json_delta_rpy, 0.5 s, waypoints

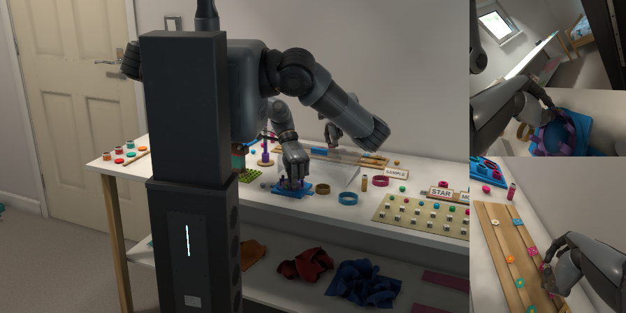R 620 -261 34, 0 1 -100, 93 36 1, 2, tips 16 32 108, 25 56 110, 6 45 63, -14 43 56. L 243 -193 39, -19 -11 -98, 77 60 -22, 0, tips 17 -36 124, 24 -55 125, 6 -45 63, -14 -43 56. Base. Camera -1179 -463 725, 88 29 -38, 30 -95 -3

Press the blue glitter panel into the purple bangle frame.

{"right": {"position": {"x": -0.1, "y": 0.7, "z": -14.9}, "rotation": {"roll": -1.2, "pitch": 1.3, "yaw": 0.0}, "grip": 0.00, "thumb": {"thumb_x": 2.2, "thumb_y": 8.2, "thumb_z": -3.2}, "index": {"index_x": -1.0, "index_y": -8.4, "index_z": -5.3}, "middle": {"middle_x": 0.0, "middle_y": 0.0, "middle_z": -0.1}, "ring": {"ring_x": 0.0, "ring_y": 0.0, "ring_z": -0.1}}, "left": {"position": {"x": 0.1, "y": -0.1, "z": 0.0}, "thumb": {"thumb_x": 4.0, "thumb_y": -11.1, "thumb_z": -3.8}, "index": {"index_x": -1.0, "index_y": 9.6, "index_z": -3.9}, "middle": {"middle_x": 0.0, "middle_y": -0.1, "middle_z": 0.0}, "ring": {"ring_x": 0.2, "ring_y": 0.7, "ring_z": 0.7}}, "base": {"forward": 0.1, "left": 0.0, "turn_left": 0.0}}
